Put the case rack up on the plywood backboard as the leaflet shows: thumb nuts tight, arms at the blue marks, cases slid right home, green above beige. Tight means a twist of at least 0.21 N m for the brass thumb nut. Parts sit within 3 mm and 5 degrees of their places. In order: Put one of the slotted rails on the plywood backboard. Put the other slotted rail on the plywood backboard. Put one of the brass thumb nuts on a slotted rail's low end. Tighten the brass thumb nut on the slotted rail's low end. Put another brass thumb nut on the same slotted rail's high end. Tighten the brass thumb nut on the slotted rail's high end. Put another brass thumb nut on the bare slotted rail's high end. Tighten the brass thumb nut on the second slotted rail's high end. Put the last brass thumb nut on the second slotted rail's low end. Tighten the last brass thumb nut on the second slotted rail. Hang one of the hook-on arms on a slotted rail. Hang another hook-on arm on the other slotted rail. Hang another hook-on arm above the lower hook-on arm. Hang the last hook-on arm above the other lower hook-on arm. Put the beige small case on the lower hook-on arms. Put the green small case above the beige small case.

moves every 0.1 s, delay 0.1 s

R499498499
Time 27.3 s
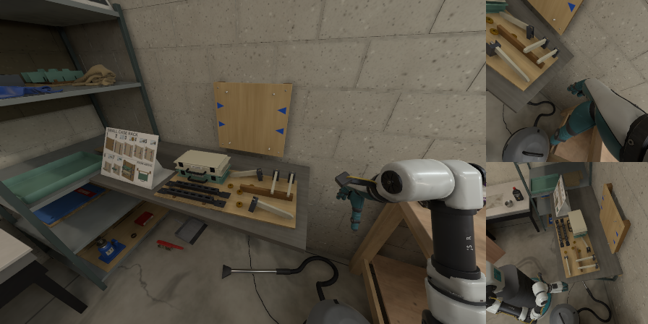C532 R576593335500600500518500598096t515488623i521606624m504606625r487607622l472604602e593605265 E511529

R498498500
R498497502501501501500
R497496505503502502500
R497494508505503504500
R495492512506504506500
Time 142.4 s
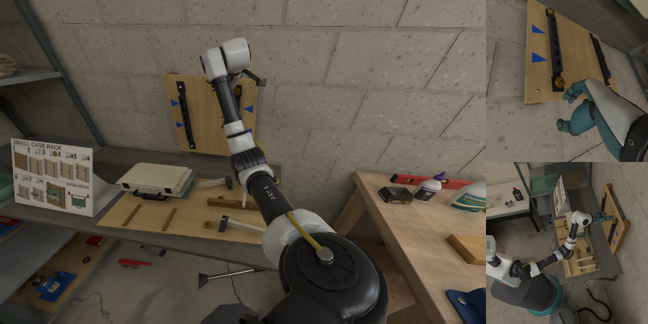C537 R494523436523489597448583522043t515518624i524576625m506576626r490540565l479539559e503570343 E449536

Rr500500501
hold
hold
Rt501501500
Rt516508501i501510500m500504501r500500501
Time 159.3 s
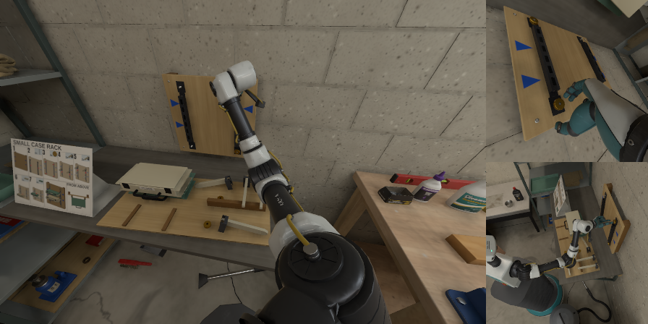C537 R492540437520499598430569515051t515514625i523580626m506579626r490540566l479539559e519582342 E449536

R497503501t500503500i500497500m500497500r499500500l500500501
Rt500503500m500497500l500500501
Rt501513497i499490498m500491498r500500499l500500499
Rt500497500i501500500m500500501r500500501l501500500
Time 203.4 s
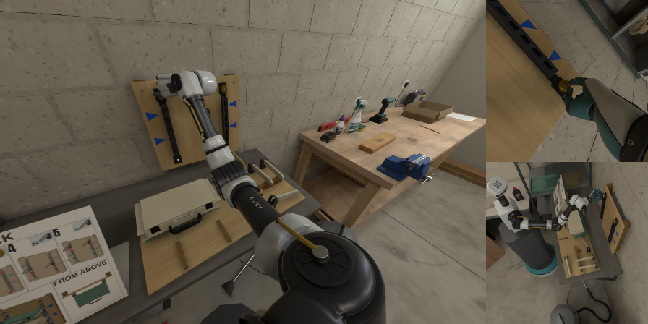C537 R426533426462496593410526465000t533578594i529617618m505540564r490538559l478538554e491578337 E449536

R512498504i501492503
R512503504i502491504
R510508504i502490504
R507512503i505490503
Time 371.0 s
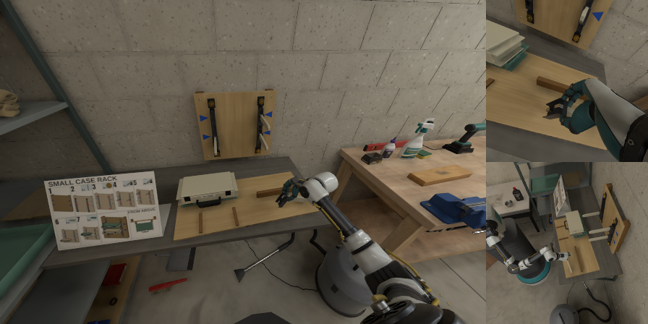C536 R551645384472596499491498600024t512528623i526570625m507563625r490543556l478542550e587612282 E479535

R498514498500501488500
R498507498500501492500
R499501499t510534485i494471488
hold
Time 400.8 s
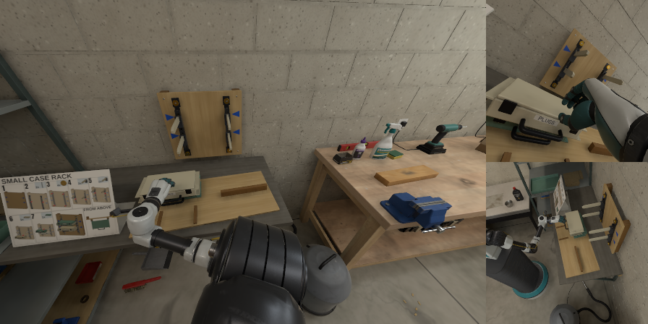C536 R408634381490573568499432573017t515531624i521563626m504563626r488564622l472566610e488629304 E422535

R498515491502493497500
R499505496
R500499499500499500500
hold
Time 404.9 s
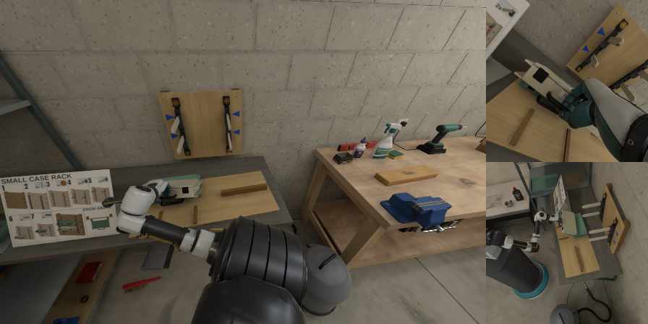C536 R408631370494597523479476595004t517536624i520555626m504554625r487553621l472551609e485625312 E422535

R496472518481500496500
R496473524485500497500
R495476528489500498500t502538480i499475488r501495498
R494479531493500499500
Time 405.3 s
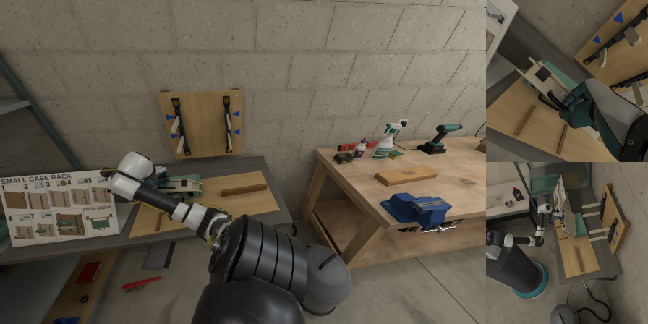C536 R406621376500600498478502598003t517537624i521556626m504555625r487553621l472551609e476612325 E422535

R493482532
R493485532501500500500
R493488533504500500500t501535481i499474487m501490495r501495498
R493491533506500501500
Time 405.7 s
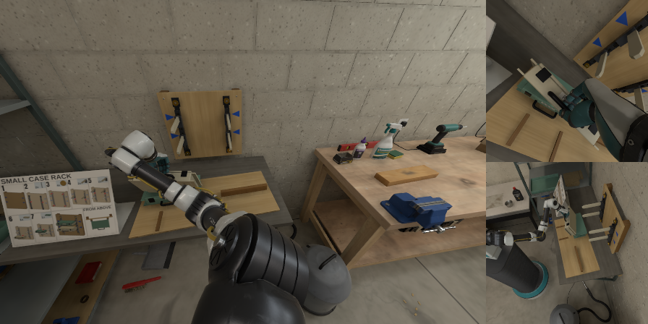C536 R404614389502600491478509597002t517539624i520556626m504554625r487552621l472551609e469602330 E422535

R493494531507500502500
R495496525506500502500t499533482r501493497
R497497517505500501500
R499496508
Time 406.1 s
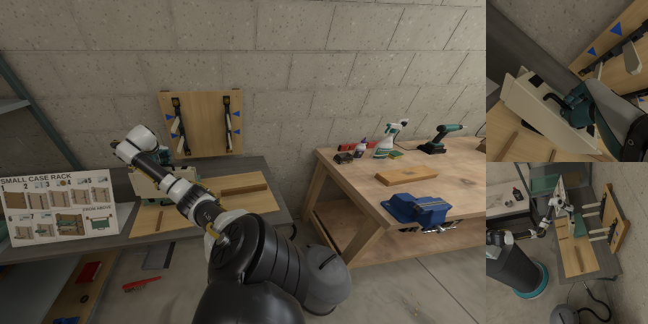C536 R401613401500600497478503597000t517541623i521554625m505552624r487552622l472551609e464596331 E422535

hold
hold
hold
hold
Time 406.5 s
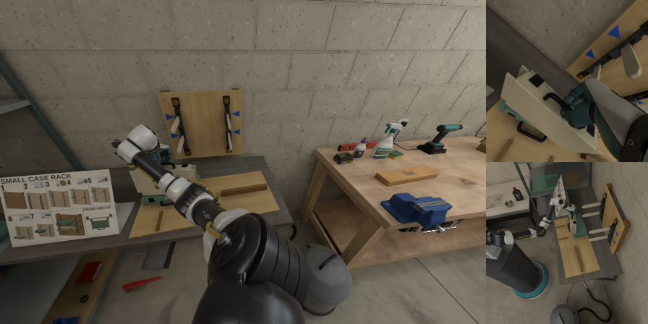C536 R400613404500600499478501598000t516540623i521554625m505552624r487552621l472551609e463595331 E422535

R501496498501500500500m500493496r502493496
R501497499
R501499498
R502500498
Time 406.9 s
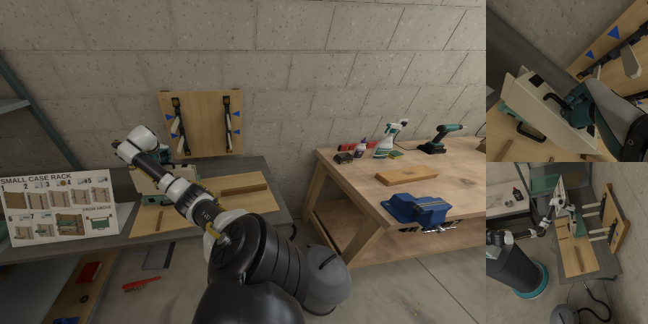C536 R400613404500600500478500597000t516540623i521554625m504552624r488552621l472551609e463595331 E422535

R502502498t499531483r500494497
R502503499m500495497l501499500
R501495499
Rt500529485i498478489m500497499l502497499
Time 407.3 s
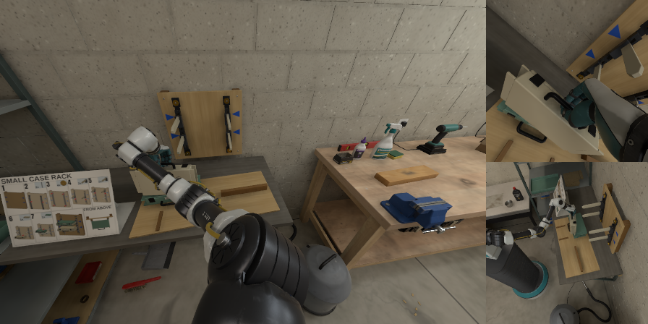C536 R400615404500600500478500597000t515542622i521552624m504549622r488550620l472552609e463596331 E422535

Rm501495497
hold
hold
hold
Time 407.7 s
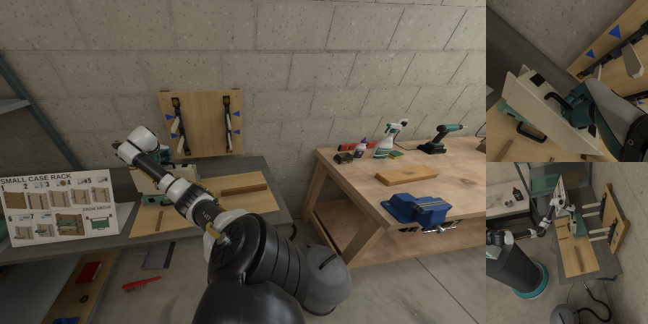C536 R400614404500600500478500598000t515542622i521552625m505549622r488550620l472551609e463596331 E422535

R501497498t500517493i499490496m500497498r501498499l501498499
Rt500502500i500499500m500499500r500499500l500499500
Rt500498500i500502500m500502500r500502500l500502500
Rt500497499i500503499m500504500r500503500l500504500
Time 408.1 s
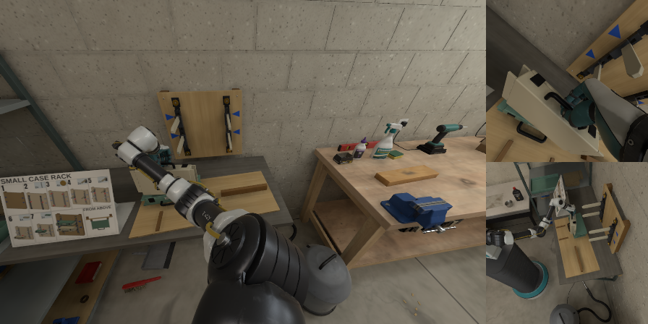C536 R400614404500600500478500598000t515541623i520553625m505549623r488550620l472551609e463596331 E422535

Rt499492500i500509500m500510501r499515502l500511500
Rt499476501i500524500m500524502r499525501l500522501
Rt500467501i500530500m499537501r500535500l501527502
Rt500448496i500531501m499535501r501530501l500535496
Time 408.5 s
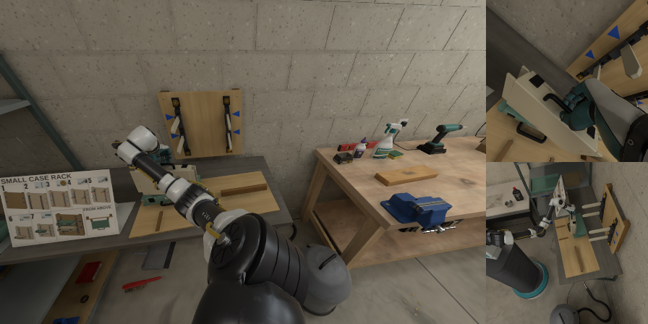C536 R400614404500600500478500598017t515531623i521564625m505561624r487564622l471562610e463595331 E422535

Rt501454493i500530499m499530500r501529500l500530492
Rt501482498m500519500r500519499l500520492
Rt500501501r500512499l500510495
Rt499506502l501503499
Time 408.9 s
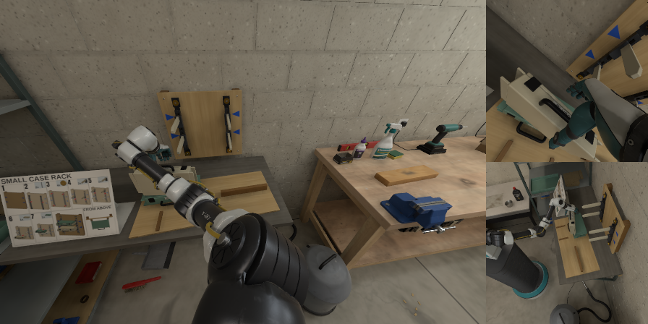C536 R400614405500600500478500598096t516482621i521604625m504602626r488602622l471601604e463595331 E422535

hold
R502499498500502500500t499513502i500489501m500489500r500489500l501493504
R502500497500505500500t500515502i500488501m500488500r500488500l500491505
R502502497500508500500t500507501i500493500m500489500r500489499l500496502
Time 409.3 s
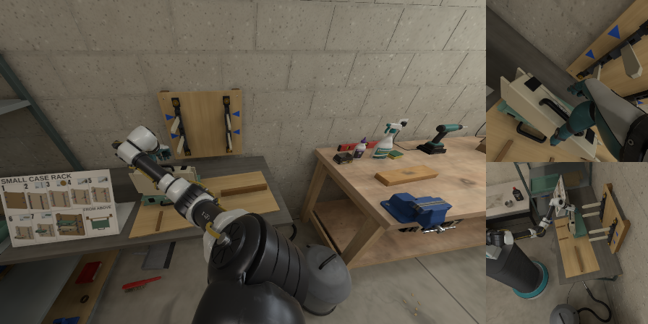C536 R400614404500600500479500598096t515489623i521602625m504603625r488605622l473601604e462595331 E422535

R502502497500509500500i500498499r500496500l500496502
R502504496500509500500t500498500i500499500r500497500
R502505496500508500500r500499500l500498501
R502509497500507500500t500500499
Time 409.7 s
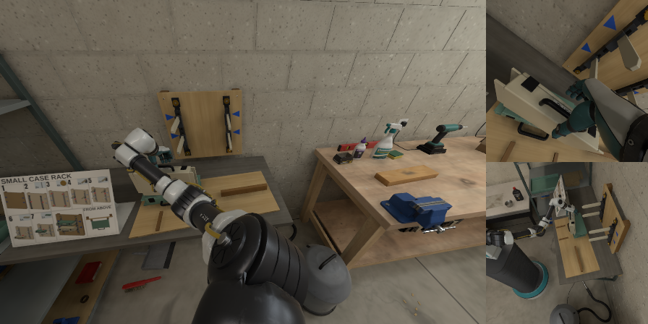C536 R400616404500600500490500600080t515498625i521593625m504593625r488594622l472595607e461596329 E422535

R502513498t500504500
R502517499t500503501i500499500m500499500
R502518499t500510501i500495500m500497500
R501514498t500503500i500496500m500495500r500495500l500496502
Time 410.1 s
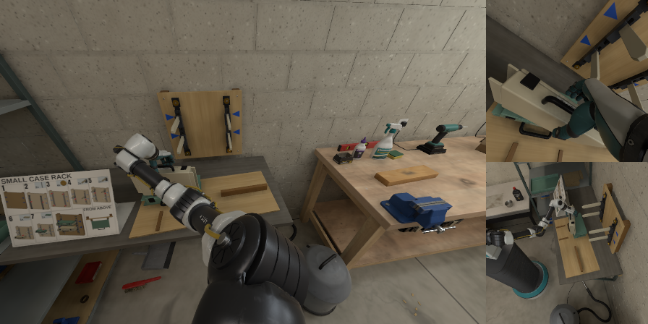C536 R401621403500600500496500600078t515500625i521592626m504592625r488593622l472594607e461598328 E422535

R500508498t500501499i500496500m500495500
Rt500499499i500496500m500495500r500495500l500496501
Rt500502500m500495500r500495500l500494501
Rt500504500i500496500m500495500r500495500l500494500
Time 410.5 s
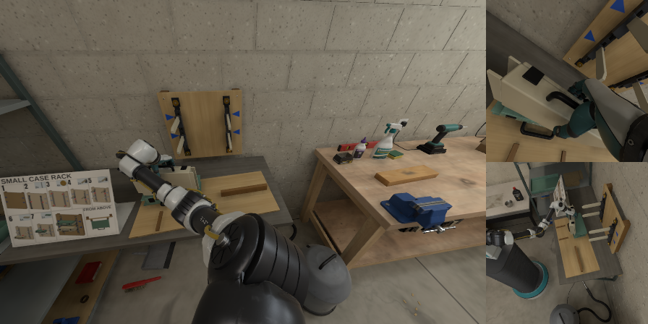C536 R401626403500600500496500600069t515503625i521587626m504587625r488588622l472590609e461599327 E422535

R502498499t500504500i500496500m500495500r500495500l500495500
Rt500504500i500496500m500495500r500495500l500496500
Rt500504500i500496500m500495500r500495500l500495500
Rt500504500i501495500m500495500r500495500l500495500
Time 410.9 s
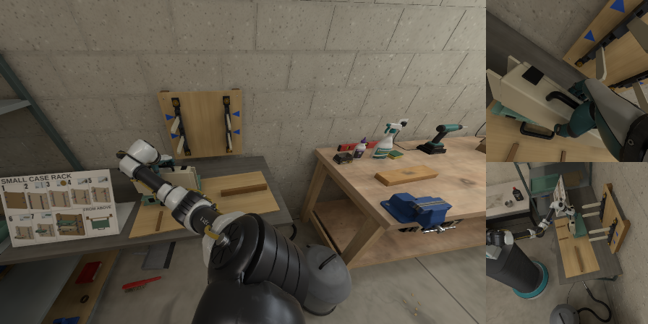C536 R401626403500600500496500600059t515507625i520582626m504581625r488582622l472583609e461599327 E422535

Rt500504500i501495500m499500500r500495500l500495500
Rt500499500i500495500m500501500r500495500l500495500
Rt500513499i500494499m500496499r500499500l500497500
Rt501530495i499487497m500491498r500497499l500499500
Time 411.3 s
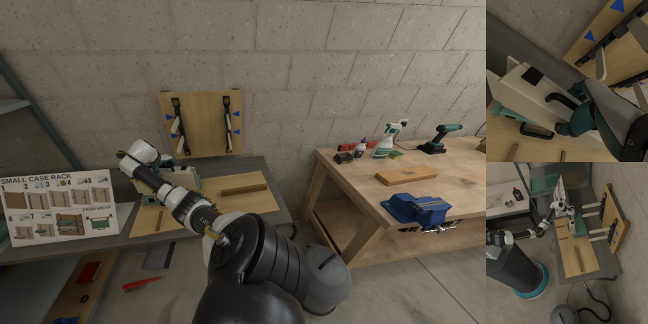C536 R401626403500600500496500600054t515509625i521578626m504579626r488577622l472577609e461599327 E422535

Rt503544488i499480495m500488497r500495499l501498500
hold
Rt503542488i500476495m501486497
hold
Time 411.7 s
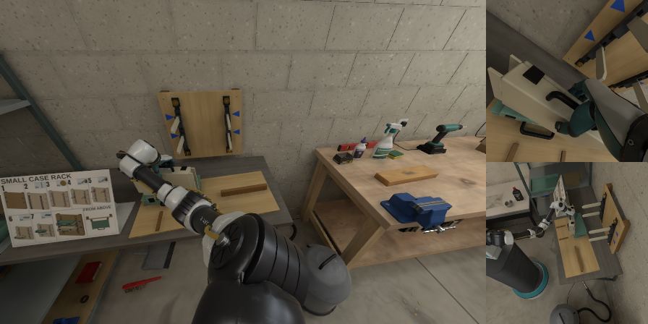C536 R401626403500600499496501600050t516513625i520578625m504578625r487577621l472576609e461599327 E422535

hold
Rt502542487
R501492498501500500500
R501481497503500500500
R503473495507500501500
R507473491514499502500
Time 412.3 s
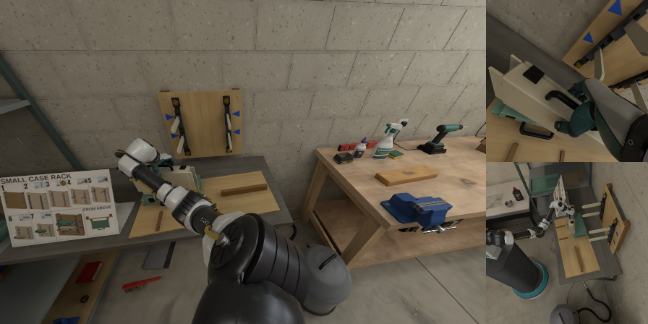C536 R401623403500600502496498600049t517513625i521577626m504577626r487577621l472576609e462599327 E422535

R510478487519497502500
R511482486523497501500t500542487m500486496
R511484486524497501500
R513488486524497502500
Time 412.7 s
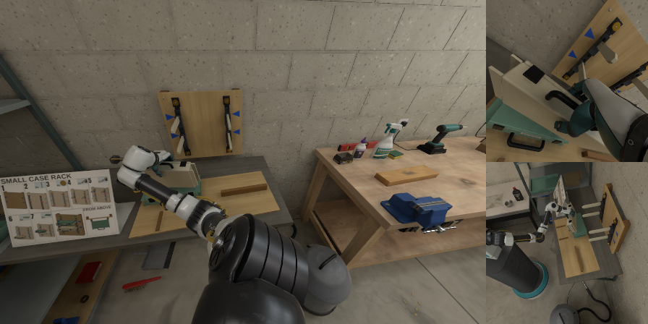C536 R404616400497596529493471596049t517513625i521577626m504577626r487577621l472576609e470608326 E422535

R516491488524497502500
R522494490524497503500
R526497492524498503500t499542487r501495499
R528499493524498503500
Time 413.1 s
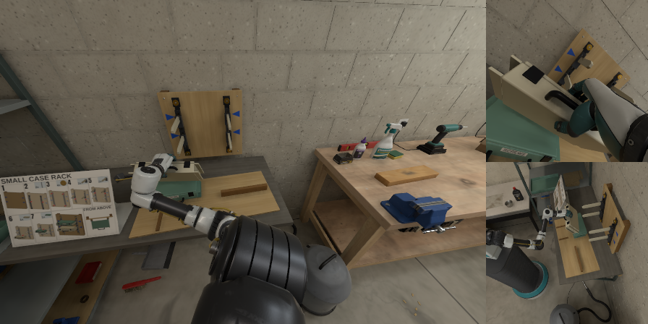C536 R411613397492581558491442581049t517512625i521577626m504577625r487576621l473575609e486617323 E422535

R529500494524498503500
R529501494524498503500
R530501495525499503500
R531500498525499503500
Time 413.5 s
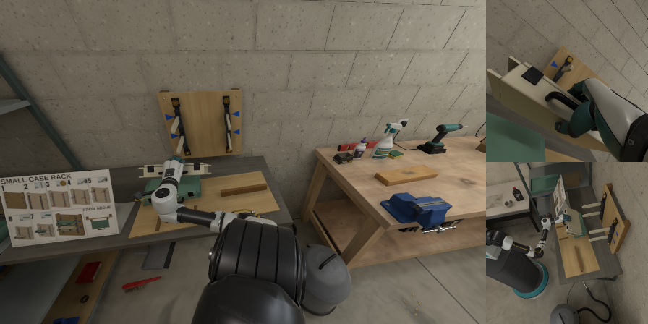C536 R422614396488558581492418557050t516511624i521576626m504576625r488576621l473575609e505618324 E422535

R533500500525500503500
R535499502525500504500
R536499503524500504500
R539499505524500503500
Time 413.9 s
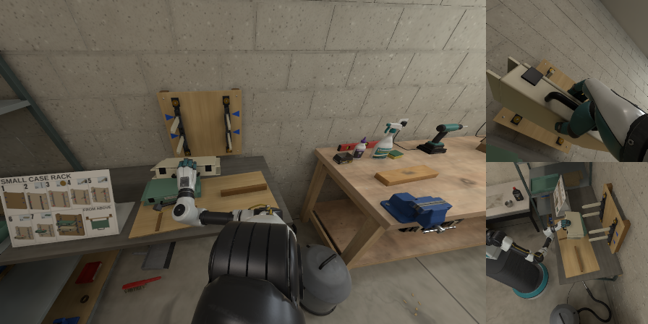C536 R435614397485528595497404527050t515511624i521575626m504576625r488576621l473575609e519614327 E422535

R538498507521500503500
R533496507515500502500
R523495506509500501500i500480495m501489497l500498500
R513496503505501501500
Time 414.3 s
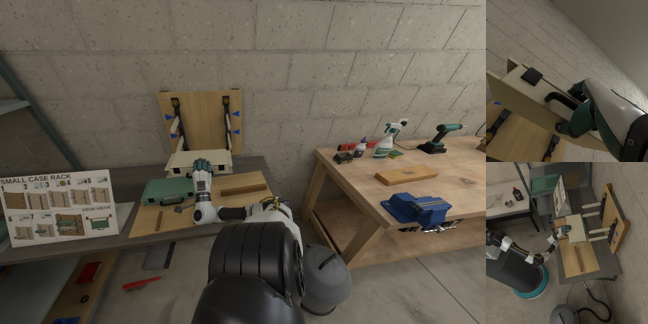C536 R449613400484504599500400504050t515511624i521575626m504576625r488576621l473575609e527608330 E422535

R505497501
R501497499
R500497499502501500500
hold
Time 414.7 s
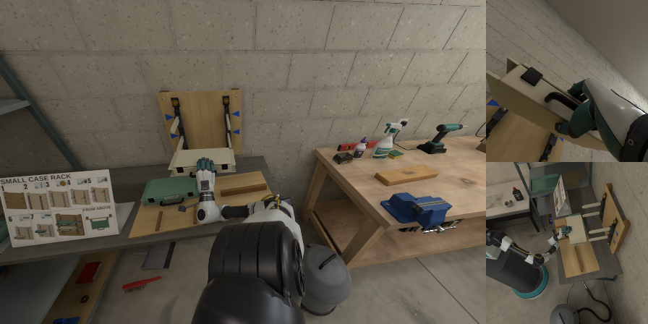C536 R451613401484501599501400501050t515511624i521575626m505576625r488576621l473575609e528606331 E422535

hold
hold
R497497488
R494497476
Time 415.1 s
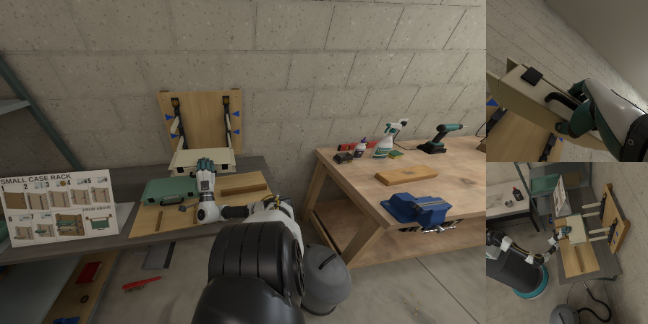C536 R451613401485500599501400500050t515511624i521575626m505576625r488576621l473575609e528606331 E422535

R491497463501499500500
R489498457
R488498455
R489499458
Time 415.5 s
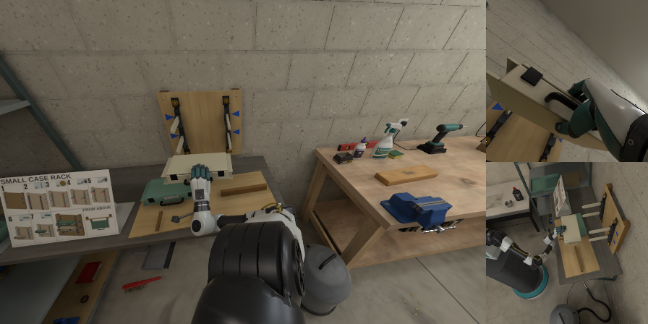C536 R448613387484501599500400501050t515511624i521575626m505576625r488576621l473575609e529611326 E422535

R491498465
R493499474
R496498486t502544488m500489497
R498498495
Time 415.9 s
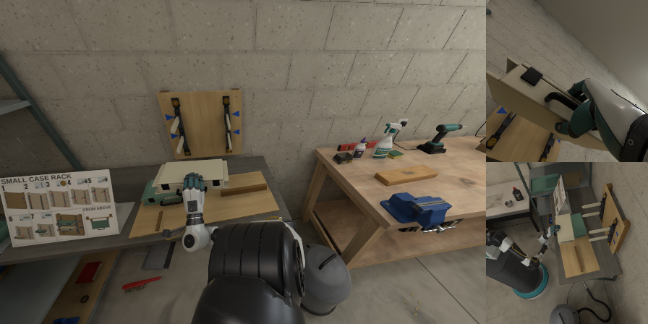C536 R445613374484500599501400501050t515511624i521575626m505576625r488576621l473575609e529618318 E422535

hold
hold
hold
R499497498
hold
